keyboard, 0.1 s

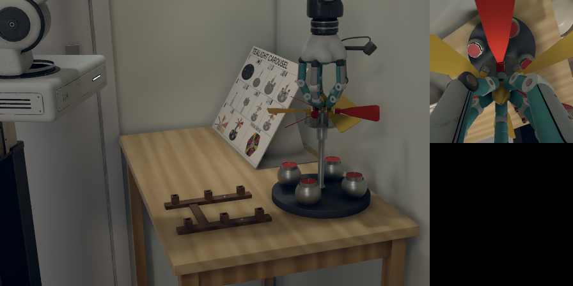R 233 336 1315, 0 100 0, -93 0 -38, 19, tips 0 -18 146, 17 -6 147, 11 14 146, -10 14 147, -17 -6 146. Base. Camera 1357, -1 31 95, 100 3 0

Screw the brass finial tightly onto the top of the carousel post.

> e1 x15
